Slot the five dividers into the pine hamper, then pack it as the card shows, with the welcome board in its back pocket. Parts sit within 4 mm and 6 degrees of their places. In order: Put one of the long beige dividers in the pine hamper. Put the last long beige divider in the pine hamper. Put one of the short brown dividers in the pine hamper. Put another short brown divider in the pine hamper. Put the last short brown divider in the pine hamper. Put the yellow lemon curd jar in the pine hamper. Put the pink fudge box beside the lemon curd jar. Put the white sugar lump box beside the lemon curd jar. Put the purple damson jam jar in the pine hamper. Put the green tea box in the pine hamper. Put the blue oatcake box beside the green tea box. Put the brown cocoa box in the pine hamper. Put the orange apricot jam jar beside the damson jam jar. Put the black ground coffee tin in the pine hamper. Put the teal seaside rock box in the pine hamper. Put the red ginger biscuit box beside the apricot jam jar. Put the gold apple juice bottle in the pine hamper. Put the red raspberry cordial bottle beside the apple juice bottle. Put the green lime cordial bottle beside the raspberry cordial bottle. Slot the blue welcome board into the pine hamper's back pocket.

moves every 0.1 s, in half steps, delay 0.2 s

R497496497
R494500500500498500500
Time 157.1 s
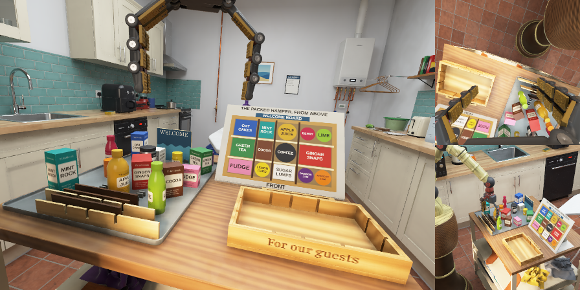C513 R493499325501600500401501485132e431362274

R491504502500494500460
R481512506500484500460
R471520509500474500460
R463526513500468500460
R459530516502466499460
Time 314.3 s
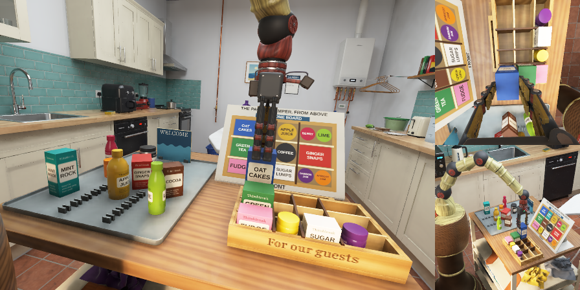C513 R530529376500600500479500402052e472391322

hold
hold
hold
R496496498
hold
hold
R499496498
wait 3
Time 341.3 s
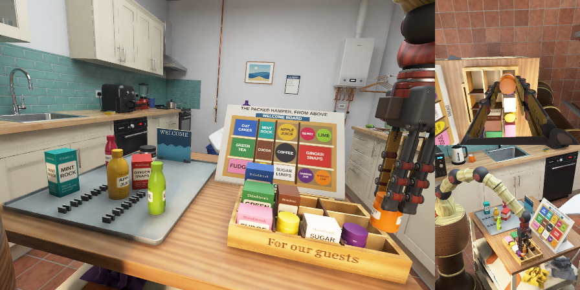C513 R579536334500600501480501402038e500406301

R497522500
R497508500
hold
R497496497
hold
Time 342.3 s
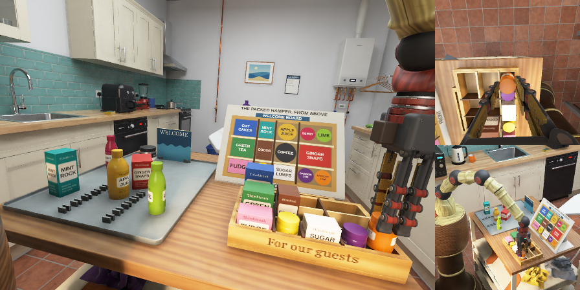C513 R579545334500600501480501402038e502411302

R496528498
R497516497
hold
R496498498
hold
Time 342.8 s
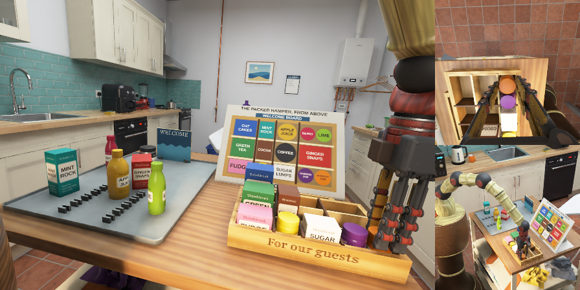C513 R579552334500600502480502402048e504415303

hold
hold
R496488498
R494476500
R490456503
R479440512500500500523
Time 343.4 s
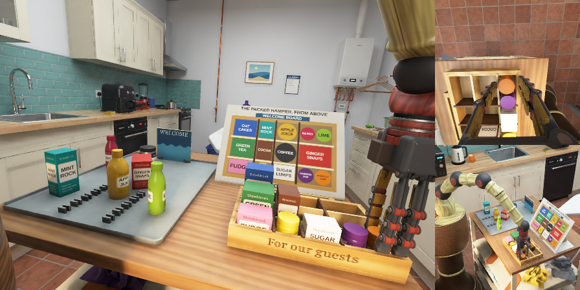C513 R579551334500600502480502402053e503414302

R456438529
R434448543
R419458556
R413462561500498500500
R411466562
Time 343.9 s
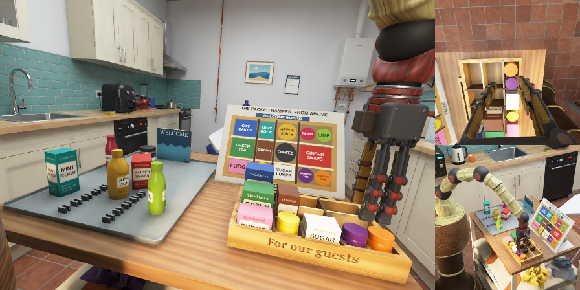C513 R568538341500600502480502402054e493401306

R410468561498498501500
R411468562
R411470562
R408478562501498502500
R407486563501496502500
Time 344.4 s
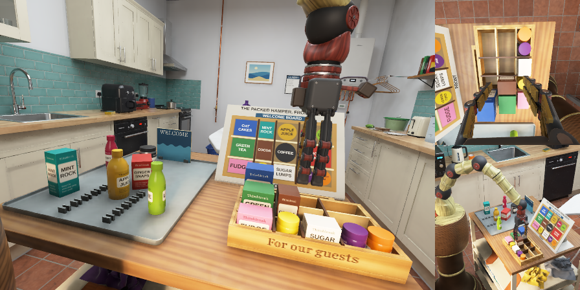C513 R545530358501600501481501402076e478391313

R407492563
R408494565
R408498565498498501500
R406498566
R406500566501498502500
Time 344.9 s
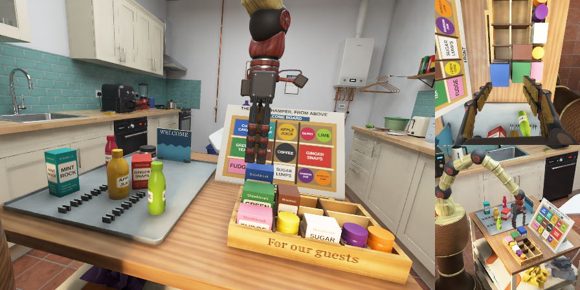C513 R520528375501600501483501401076e465387321

R407500563
R407500563501498502500
R408500565
R408502565501498502500
R408502565
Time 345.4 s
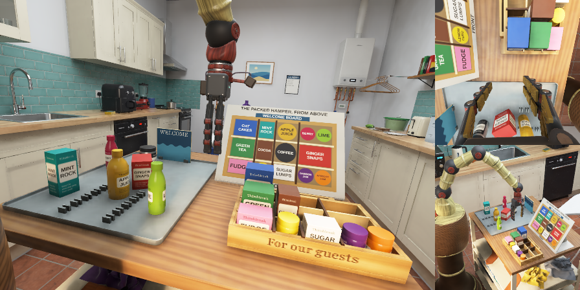C513 R496529393501600500485501401076e453387330

R408500565501498502500
R407500563500498500500
R407500563500498500500
R408500565501498502500
R408500565501498502500
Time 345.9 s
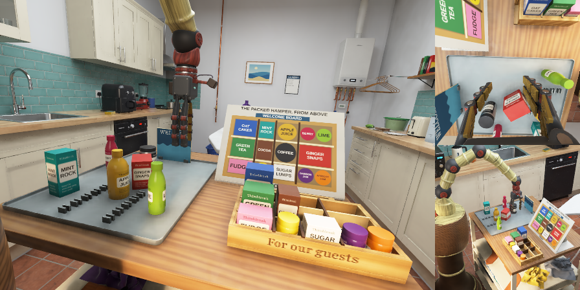C513 R471530410501600500486500401076e441390340

R410504563501498502500
R414510562501496502500
R418518558
R432526547
R450530534
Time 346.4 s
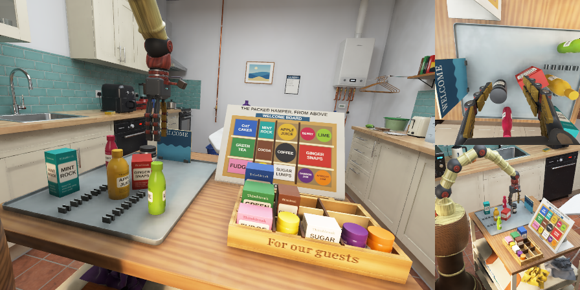C513 R446532428501600499489500401076e429396350

R476524518
R492512506
R500502500
Re502504512
hold
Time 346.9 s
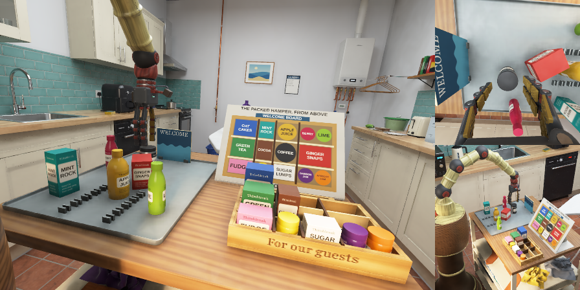C513 R437539435501600500489500401076e426402355

hold
R503498497
R505502496
R506512495
R506520495501498502500
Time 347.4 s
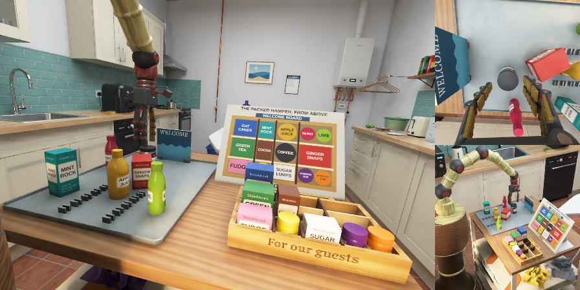C513 R437539435501600500489500401076e426401355

R505524496
R503524497502500499473
R502518496
R500506497
R500498497
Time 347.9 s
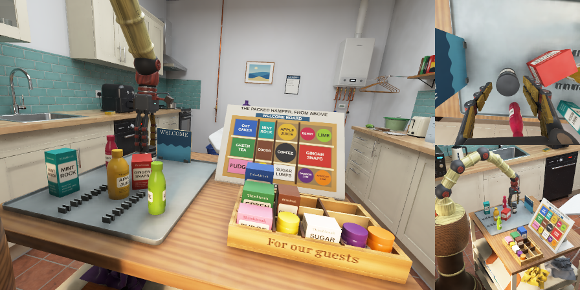C513 R438545435501600500489501401076e427405357

hold
hold
hold
hold
hold
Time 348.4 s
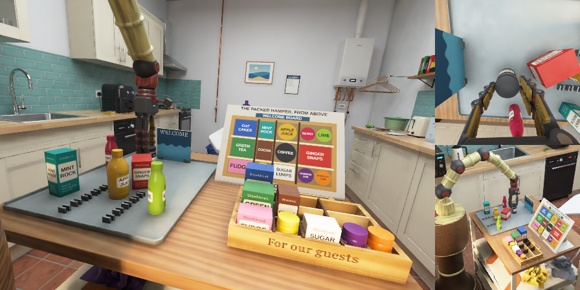C513 R438546434501600501489501401057e427405357

hold
R503498497501500502504
R503496497
R503488497500500500500
R503476497
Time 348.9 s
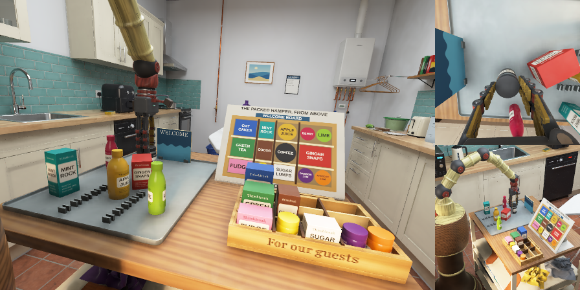C513 R438546434500600501489501401056e427405357

R506450495
R514426488
R529410475
R544406468
R557414459498502501500
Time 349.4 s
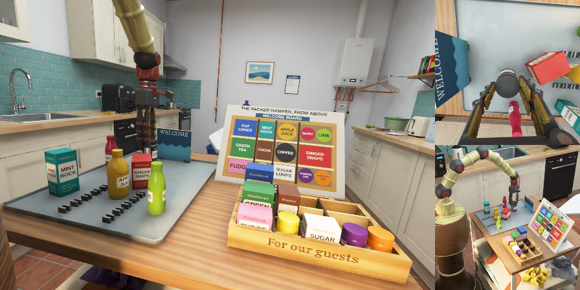C513 R440535433501600501489501401056e428396351

R568428453
R578452444498502501500
R587470439
R594482434499502498500
R595484433499502498500
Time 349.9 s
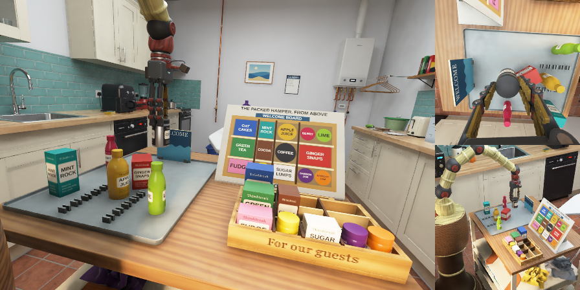C513 R457517421500600501488501401056e436385338

R595484433499502498500
R594486434499502498500
R594486434499504498500
R594486434
R592486435500502500500
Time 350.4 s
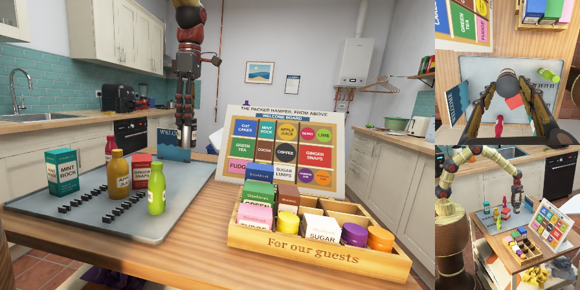C513 R482514404500600501486501401056e446381328

R592486435
R592486433499502498500
R591486434
R592488435499502498500
R592492435499504498500
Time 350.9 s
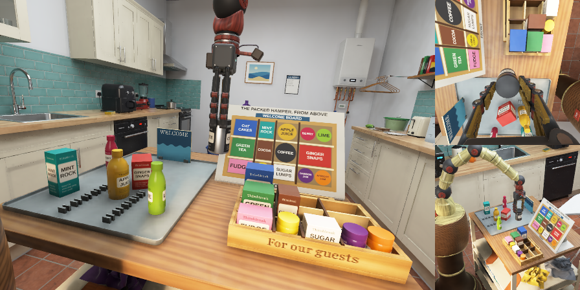C513 R508511387499600501484501401056e457380320

R591496434
R589498435
R589496435500502497500
R590498437500504497500
R588508436
